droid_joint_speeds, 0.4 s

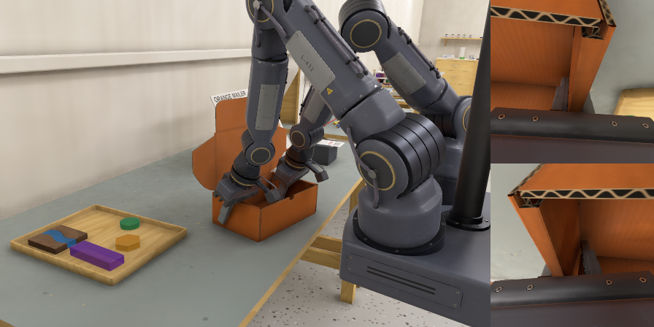R joints -61 69 -48 117 39 6 -1, 448 -109 28, 38 -23 -89, 11 97 -20, 26. L joints -17 48 -12 119 -126 15 126, 477 128 30, 43 -4 -90, 10 100 0, 10. Torso joints 513. Base. Camera -119 885 462, 56 -78 -29, -81 -59 2

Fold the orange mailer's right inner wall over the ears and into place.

[-0.01, -0.03, -0.02, 0.01, -0.02, 0.01, -0.02, 0.60, 0.01, 0.00, 0.02, 0.00, -0.02, 0.03, 0.01, 0.74, 0.002, 0.000, 0.000, 0.000]
